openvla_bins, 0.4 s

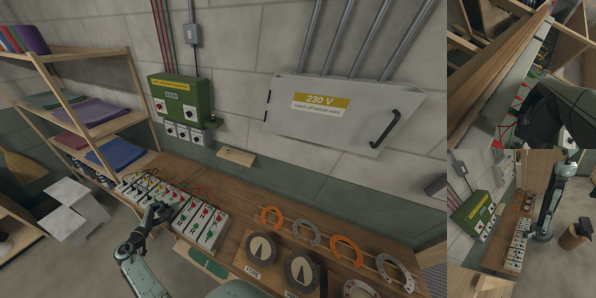R -287 320 815, 79 -23 57, -60 -51 62, 0, tips 21 46 129, 25 65 132, 8 53 82, -13 48 73. Base. Head -62 38. Camera 839, 0 -79 -61

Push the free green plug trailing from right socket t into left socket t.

128 125 126 128 128 128 0 124 105 143 123 150 146 128 128 128 128 128 128 128 128 128 128 128
